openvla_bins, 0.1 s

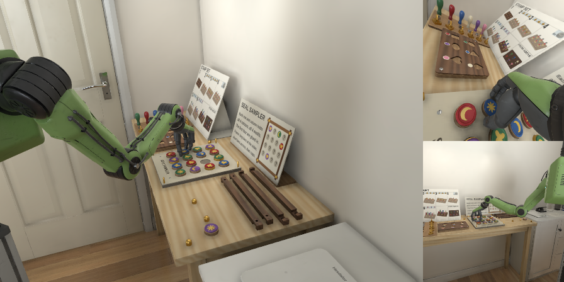R -112 36 1309, 7 92 39, 39 -38 84, 47, tips 15 15 125, 24 77 126, 6 78 126, -10 40 63. Base. Camera 561, -7 -92 -39

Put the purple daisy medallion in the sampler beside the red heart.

128 122 125 128 129 128 125 128 128 128 128 128 128 128 128 128 128 128 128 128 128 128
